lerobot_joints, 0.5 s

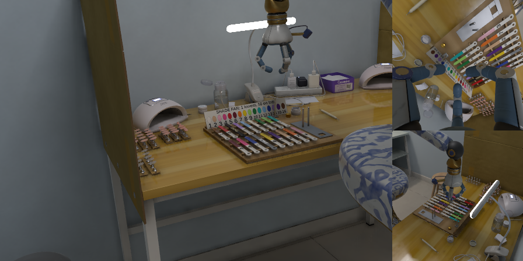R joints -6 39 8 74 -5 68 -105, 599 106 178, -1 0 -100, -49 87 1, 39, tips 0 -33 136, 21 12 133, -22 12 133. Torso joints 474. Base. Camera -647 690 477, 92 -22 -33, -26 -96 -8
{"j1.pos": -6.2, "j2.pos": 39.3, "j3.pos": 8.1, "j4.pos": 73.9, "j5.pos": -5.4, "j6.pos": 68.0, "j7.pos": -104.6, "grip.pos": 28, "thumb_x.pos": 0.0, "thumb_y.pos": -33.1, "thumb_z.pos": 135.5, "index_x.pos": 21.5, "index_y.pos": 12.5, "index_z.pos": 132.9, "middle_x.pos": -21.8, "middle_y.pos": 12.5, "middle_z.pos": 132.9, "t1.pos": 473.5, "forward.pos": 0.0, "left.pos": 0.0, "turn_left.pos": 0.0}

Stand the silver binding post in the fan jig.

{"j1.pos": -5.4, "j2.pos": 43.6, "j3.pos": 9.2, "j4.pos": 75.5, "j5.pos": -7.1, "j6.pos": 62.1, "j7.pos": -109.6, "grip.pos": 23, "thumb_x.pos": 0.0, "thumb_y.pos": -27.7, "thumb_z.pos": 134.0, "index_x.pos": 19.0, "index_y.pos": 11.1, "index_z.pos": 132.4, "middle_x.pos": -18.5, "middle_y.pos": 10.9, "middle_z.pos": 132.0, "t1.pos": 473.6, "forward.pos": 0.0, "left.pos": -0.1, "turn_left.pos": 0.0}
